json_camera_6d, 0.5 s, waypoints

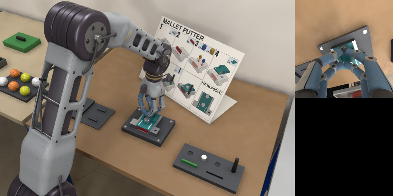R 9 49 1097, -9 80 60, 65 50 -57, 6, tips 18 -10 146, 18 12 146, -18 6 144, -18 -7 144. Base. Camera 842, -1 -74 -67
{"arm": {"position": [0.009, 0.049, 1.097], "rotation": [0.756, -0.340, 0.559, 0.649, 0.501, -0.573], "gripper": 0.006, "thumb": [0.018, -0.010, 0.146], "index": [0.018, 0.012, 0.146], "middle": [-0.018, 0.006, 0.144], "ring": [-0.018, -0.007, 0.144]}, "base": [0.000, 0.000, 0.000]}

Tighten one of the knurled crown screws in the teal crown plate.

{"arm": {"position": [0.006, 0.038, 1.111], "rotation": [0.911, 0.354, -0.211, -0.398, 0.621, -0.675], "gripper": 0.000, "thumb": [0.018, -0.005, 0.144], "index": [0.018, 0.002, 0.142], "middle": [-0.018, 0.003, 0.143], "ring": [-0.018, -0.003, 0.143]}, "base": [0.000, 0.000, 0.000]}
